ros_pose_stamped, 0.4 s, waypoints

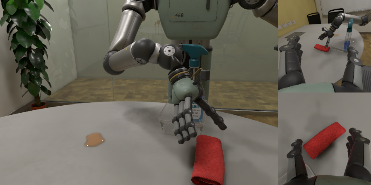R 650 32 89, 55 44 -71, 73 -67 15, 126, tips 0 -74 145, 23 73 147, 0 73 147, -23 73 147. L 474 297 282, 44 -89 -15, -89 -40 -24, 126, tips 0 76 145, 23 -74 147, 0 -74 147, -23 -74 147. Camera 1219 -26 392, -92 -18 -34, -19 98 -3
right_pose: {position: {x: 0.6503, y: 0.0321, z: 0.0895}, orientation: {x: -0.835, y: -0.396, z: -0.373, w: 0.086}}
right_gripper: {position: 0.1261}
right_thumb: {thumb_x: 0.0000, thumb_y: -0.0745, thumb_z: 0.1452}
right_index: {index_x: 0.0230, index_y: 0.0726, index_z: 0.1469}
right_middle: {middle_x: 0.0000, middle_y: 0.0726, middle_z: 0.1469}
right_ring: {ring_x: -0.0230, ring_y: 0.0726, ring_z: 0.1469}
left_pose: {position: {x: 0.4738, y: 0.2974, z: 0.2823}, orientation: {x: 0.589, y: -0.476, z: 0.593, w: 0.274}}
left_gripper: {position: 0.1261}
left_thumb: {thumb_x: 0.0000, thumb_y: 0.0758, thumb_z: 0.1448}
left_index: {index_x: 0.0230, index_y: -0.0741, index_z: 0.1465}
left_middle: {middle_x: 0.0000, middle_y: -0.0741, middle_z: 0.1465}
left_ring: {ring_x: -0.0230, ring_y: -0.0741, ring_z: 0.1465}

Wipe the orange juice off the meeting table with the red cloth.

right_pose: {position: {x: 0.6568, y: 0.0370, z: 0.0579}, orientation: {x: -0.835, y: -0.396, z: -0.372, w: 0.086}}
right_gripper: {position: 0.1157}
right_thumb: {thumb_x: 0.0000, thumb_y: -0.0678, thumb_z: 0.1453}
right_index: {index_x: 0.0230, index_y: 0.0639, index_z: 0.1470}
right_middle: {middle_x: 0.0000, middle_y: 0.0639, middle_z: 0.1469}
right_ring: {ring_x: -0.0230, ring_y: 0.0639, ring_z: 0.1469}
left_pose: {position: {x: 0.4738, y: 0.2973, z: 0.2823}, orientation: {x: 0.588, y: -0.477, z: 0.593, w: 0.274}}
